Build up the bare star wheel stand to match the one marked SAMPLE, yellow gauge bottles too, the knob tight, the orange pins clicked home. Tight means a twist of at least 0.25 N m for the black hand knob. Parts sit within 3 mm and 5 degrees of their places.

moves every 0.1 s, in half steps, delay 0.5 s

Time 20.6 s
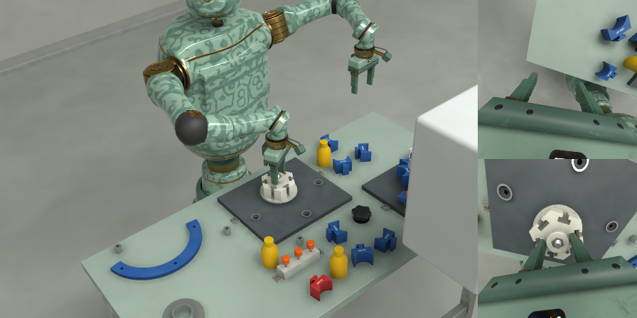C537 R503795618498600501459500409048e448718580 L584776712500600500425500433075e570721783

R392486430 L445514375497528500500
R388496425 L448536376497530500500
R386500426498500501500 L451564381498528501500
R386500426 L454586392497524500500
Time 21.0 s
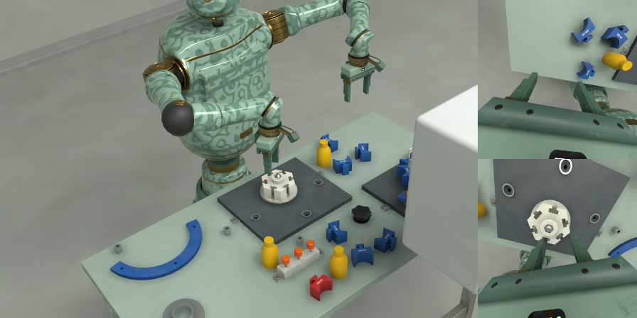C537 R495781612499600501459500409048e435708577 L575774689500600501415500448075e582714760

R386500426498500501500 L464596415497520500500
R386500426 L478594450497512500500
R389500429498502501500 L492574478497506500500
R397500436 L498546494
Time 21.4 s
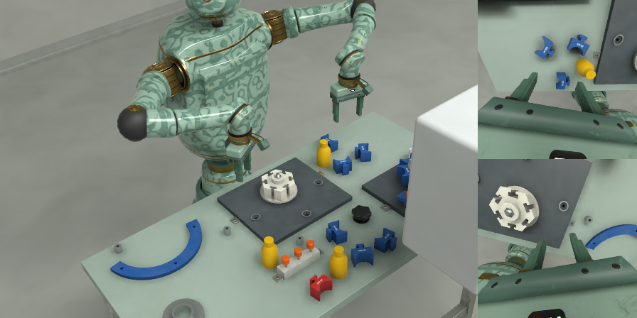C537 R472779598499600501459501409048e405711577 L564782663500600501406500467075e585714730

R419500449 L500524500
R449502468
R476502484 L503504500
R490500495
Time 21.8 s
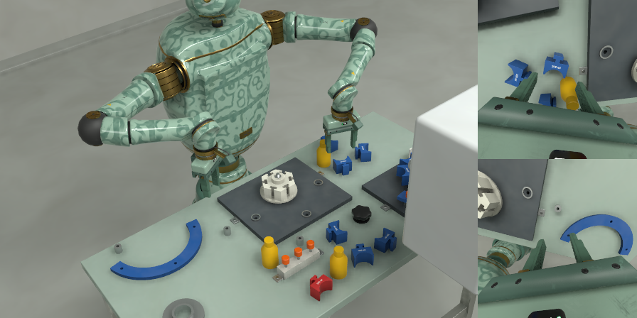C537 R451779584500600501459501409048e383716584 L558799651500600501403500476075e583723716

hold
hold
hold
hold
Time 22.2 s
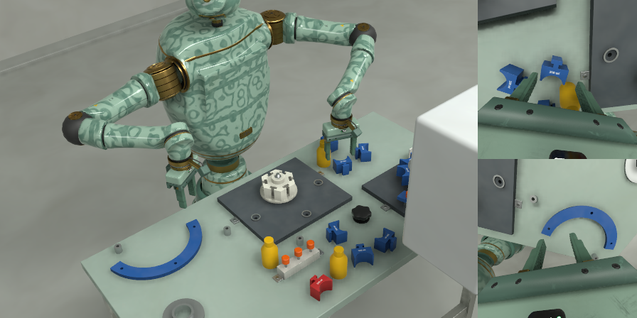C537 R437779576500600501458501409048e368722594 L558803650500600500403500477075e583727714

R500500500
L500498503
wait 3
L504506502
L505516503499498498500
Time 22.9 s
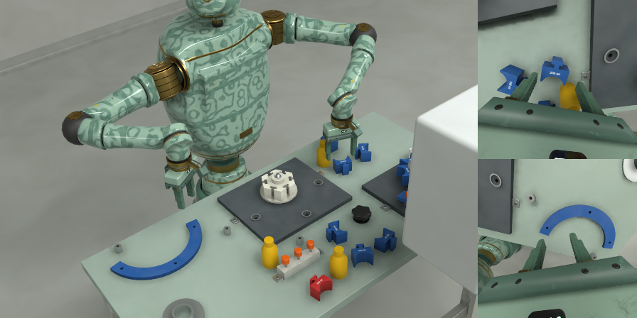C537 R436779575499600500458500409048e368722594 L558804650500600500403500477075e583727715

L507528505
L507536505
L505532503
L503520500
L500510500
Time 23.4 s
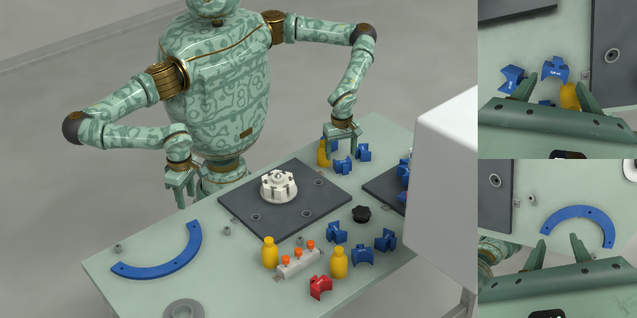C537 R436779575499600500458500409048e368722594 L559805651500600500403500476075e583728715

L498504501500498500460
L498502501500498500460
R501500502 L500500500500500500460
L500500500500502500490
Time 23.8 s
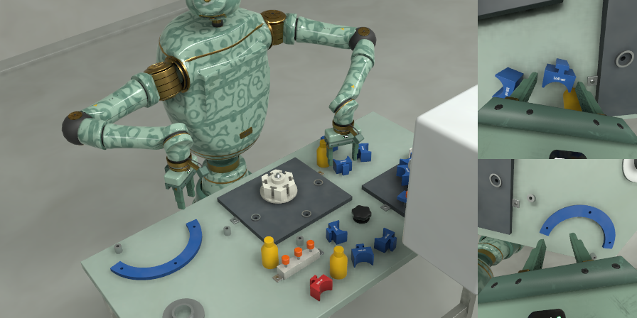C537 R436779575499600500458500409048e368722594 L560811651501600500403501476075e583732715

L500498500500500500490
L498492501500500500490
L498482501
L500458500
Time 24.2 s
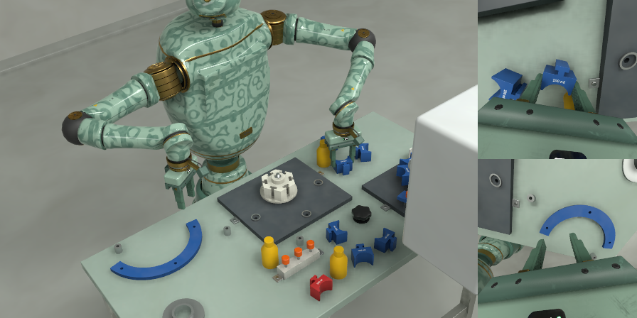C537 R436779575499600500458500409048e368722594 L560812651501600500403501475054e583732715

L500434500
L494414500502502499500
L480406496502508499500
L451414486500520500500
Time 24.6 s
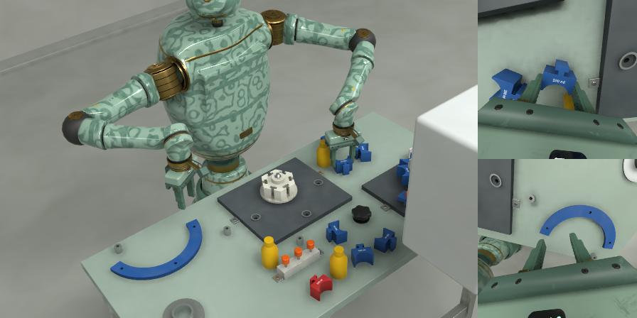C537 R437779575499600500458500409048e368722594 L560811651501600500403501475054e583731715

L422430477501530502500
L399456468503538500500
L386478463501544502500
L380492461498548501500
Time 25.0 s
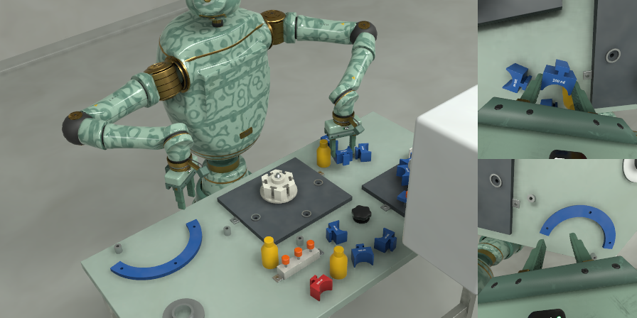C537 R437779575499600500458500409048e368722594 L559797651501600500403501476054e583722716

L382498464498548501500
L389502466500544503500
L404506472500536503500
L435522480498524501500
